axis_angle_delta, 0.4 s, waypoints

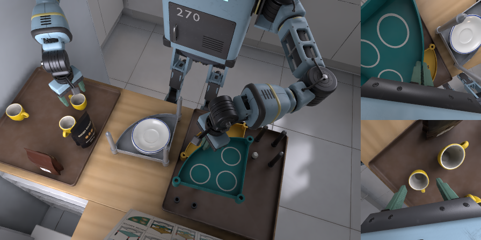R 476 -365 970, -1 0 -100, 96 -27 -1, 76. L 510 181 1046, 9 -9 -99, -64 -77 1, 3. Base. Camera 912 201 1931, -46 -13 -88, -37 93 5

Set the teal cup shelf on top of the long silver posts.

right position: 0.0 0.0 0.1; rotation: 0.22 -0.97 0.05 0.1
left position: -2.6 -11.1 4.7; rotation: -0.09 -0.30 0.95 0.7; gripper: 0.0
base: 0.0 0.0 0.0
